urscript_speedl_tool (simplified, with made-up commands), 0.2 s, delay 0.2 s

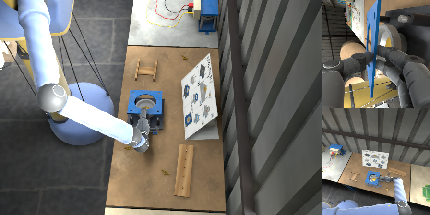R -101 1677 1025, 3 39 92, 0 92 -39, 0, tips 0 -17 175, 15 5 177, -15 5 177. Base. Camera 1811, -1 84 54, 100 1 0

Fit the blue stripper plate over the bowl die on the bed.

speedl(in_tool([0.001, 0.014, -0.013, 0.04, 0.05, -0.01]), a=5)
rq_move(255)
set_thumb([0.000, 0.000, 0.000])
set_index([0.000, 0.000, 0.000])
set_middle([0.000, 0.000, 0.000])
set_base([0.000, 0.000, 0.00])
